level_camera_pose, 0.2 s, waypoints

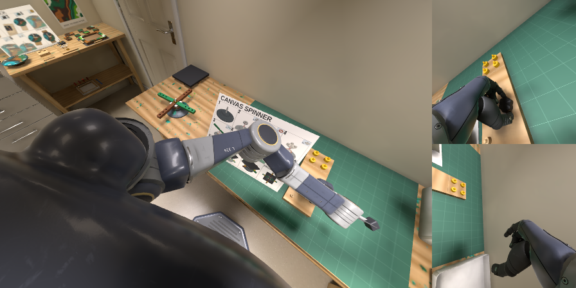R 753 344 85, 40 92 5, -13 0 99, 47, tips 15 5 124, 14 89 125, 6 44 74, -10 40 66, -21 39 59. L 418 641 147, 0 100 0, -54 0 -84, 23, tips 15 -20 124, 15 -73 125, 6 -43 74, -10 -40 66, -22 -39 59. Base. Head 34 57. Camera 676, 0 84 54, 100 0 0
R688586271540592505487500599047t500500500i500500500m500500500r500500500l500500500 L604660287500600500446500416023t500500500i500500500m500500500r500500500l500500500 B500500500 E500500

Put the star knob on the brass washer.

R688586271540591506486500599048i500499500l500500499 L604660287500600500447500415017t500496500i500505500l500500499 B500499501
